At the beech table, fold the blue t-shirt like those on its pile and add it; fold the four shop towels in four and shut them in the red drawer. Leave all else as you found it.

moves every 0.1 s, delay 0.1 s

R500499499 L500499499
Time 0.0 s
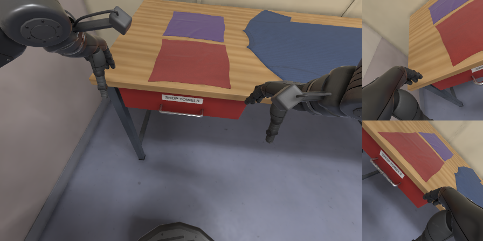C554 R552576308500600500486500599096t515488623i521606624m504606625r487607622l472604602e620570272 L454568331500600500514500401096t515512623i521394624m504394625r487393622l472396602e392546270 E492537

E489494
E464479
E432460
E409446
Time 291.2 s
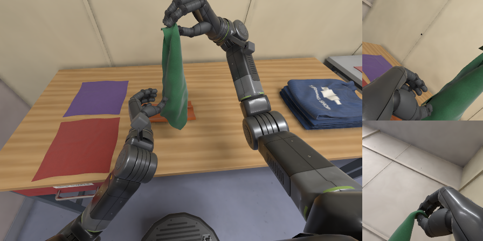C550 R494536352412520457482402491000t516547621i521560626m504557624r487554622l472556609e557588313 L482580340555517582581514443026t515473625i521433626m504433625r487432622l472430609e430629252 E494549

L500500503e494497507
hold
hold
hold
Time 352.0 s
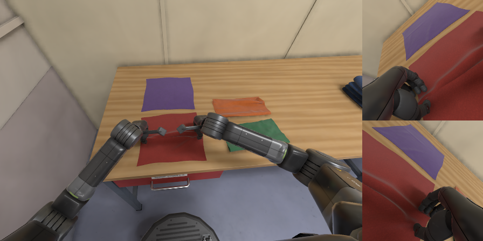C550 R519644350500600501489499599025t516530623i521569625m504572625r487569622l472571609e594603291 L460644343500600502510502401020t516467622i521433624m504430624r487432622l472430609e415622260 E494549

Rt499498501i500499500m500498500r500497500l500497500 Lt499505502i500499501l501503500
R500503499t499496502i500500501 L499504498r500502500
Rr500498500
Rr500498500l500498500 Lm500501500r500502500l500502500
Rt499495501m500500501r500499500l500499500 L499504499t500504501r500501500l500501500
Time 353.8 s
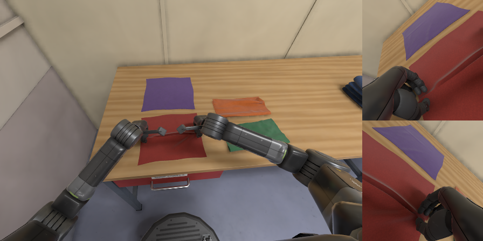C550 R519644350499600502489498599008t517541620i521562624m504567624r487566622l473568610e594603291 L460644343500600502510502401011t517460621i521436624m504432624r487434622l472431609e415622260 E494549

Rt499501500i500498500r500497500l500497500 Lt500496499m500503500r500503500l500503500
R501503499t499496502i500500501m500499501l500497500 Lt500500501i500502500m500502501l500503500
Rt499494503i500501501m500500501r500497500l500497500 L500503499t499503502i500501501r500503500l500503500
Rt499493503i500502501 Lt499505502i500500501m500500501l500503500
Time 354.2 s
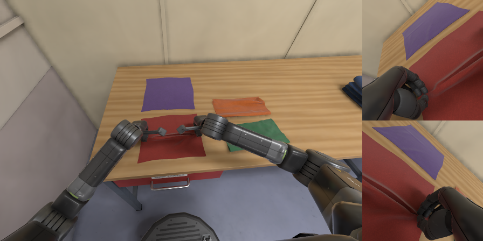C550 R519644350500600502489498599001t517545619i521559623m504563623r487563622l472565610e594603291 L460644343500600502510502401002t517455619i521439623m504436623r487436622l472434609e415622260 E494549

R501504498t499493502i500503501m500501501r500498500l500498500 L500504499t499506502i500499501r500502500
Rt499494502 Lt499506502i500498501r500502500l500502500
Ri500503501m500501501 Ll500501500
Rt500494502i500503501r500501500l500502500 Lt500506502m500500501r500499500l500499500
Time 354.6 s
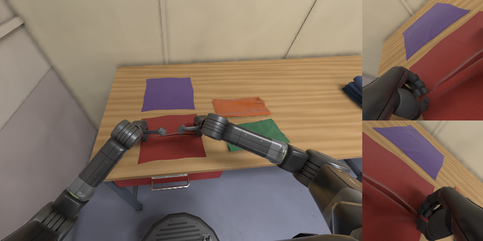C550 R519644350499600502489498599007t516539622i521560624m504563624r487560622l472562610e594603291 L460644343500600502511502401007t516461622i521440624m504437624r487439622l472437609e415622260 E494549

Rt499493502i500501501m500498501 Lt499507502i500499501m500502501
Rt500501500m500500501r500500499l500500499 L500504499t500499500i500500501m500499501r500501500l500501500
Rt501510497i500496499m500498500r500499500 Lt501490497i500504499m500501500
R500504499t502516495i500493498m500497499r500498500l500498500 Lt502485495i500507498m500503499
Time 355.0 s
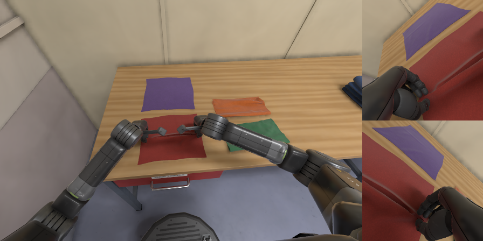C550 R519644350499600502489498599009t515538622i521560624m504562624r487561622l472563609e594603291 L460644343500600502511502401009t515463623i521440625m504438624r487439622l472437609e415622260 E494549

Rt502515495i500492498m500496499 L499503499t502485494i500508497r500502500l500501500
Ri500493498r500498500l500498500 L499503498t501488495m500504499l500501500
Rt501511495i499492497m500497499r500498500l500498500 Lt501488495i499508497
Rt501512495i499491497m500496499r500498500l500498500 L500504499t501488495l500501500
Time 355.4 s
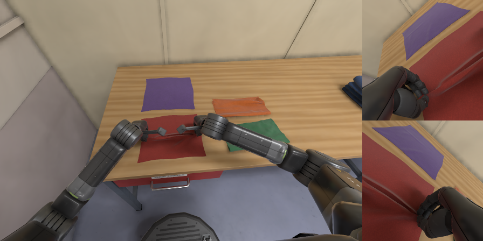C550 R519644350499600502489498599000t516545621i521559624m504560624r487559622l472561609e594603291 L460644343500600502510502401000t516456621i521441624m504440624r487442622l472439609e414622260 E494549

Lt501488495r500501500
Ll500501500
Rr500499500l500499500
Ri500490497m500497499
Li500509497m500503499
Rt502512495l500499500
Rr500499500 L499503499
Rt502513495m500497499
Ri499490497 Li500510497
Rm501496499l501499500
Rt502513494i499489497r500499500 Lt501487494
